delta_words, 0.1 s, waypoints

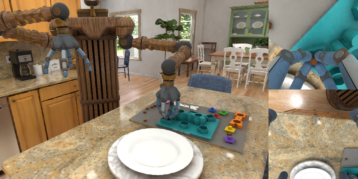R -353 191 969, 0 100 0, 98 0 20, 195, tips 0 -110 179, 109 0 179, 0 109 179, -109 0 179. L 177 471 967, 0 100 0, 56 0 83, 16, tips 0 18 179, 17 0 179, 0 -18 179, -19 0 178. Base. Camera 543, -1 31 95, 100 3 0

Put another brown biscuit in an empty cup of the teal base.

R right 1 up 1 tipaway 0 L right 0 tipaway 0 open 4t500502500i501500499m500499499r499500499 B500500500
